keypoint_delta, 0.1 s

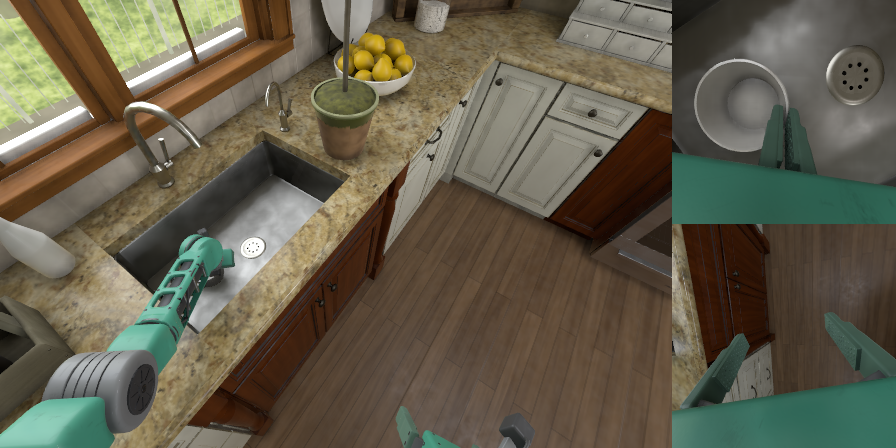R 150 552 13, 3 91 41, 90 16 -41, 104. L -366 893 476, -15 92 36, 98 9 19, 6. Base. Camera 1637, 0 82 58, 100 0 0

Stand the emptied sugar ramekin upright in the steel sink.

R500500500 L500504498539504506461496491 B500500500
